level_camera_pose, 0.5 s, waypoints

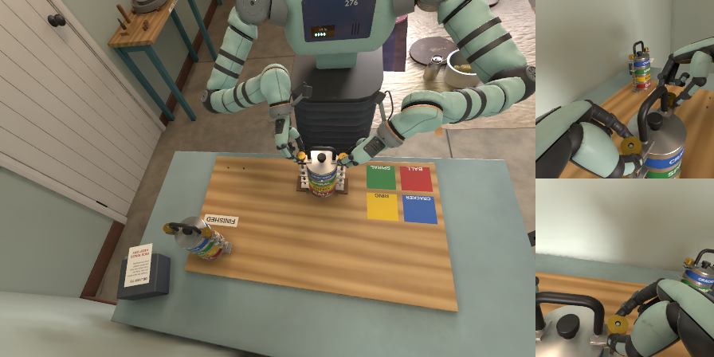R -24 594 396, 49 82 -29, -52 1 -85, 7, tips 11 26 103, 17 55 105, 6 37 58. L 91 594 374, -43 82 37, 64 -1 77, 7, tips 13 -26 104, 16 -55 105, 5 -36 56. Base. Camera 775, -17 86 48, 98 19 0
R494649349549582471448501415007t500500500i500500500m500500500 L523648343457582537564499577007t500500500i500500500m500500500 B500500500

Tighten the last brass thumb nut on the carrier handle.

R494648349554583484471501404011t500497500i499503500m500500501 L523649344449582525543499590010t499501499i500496500m500500501
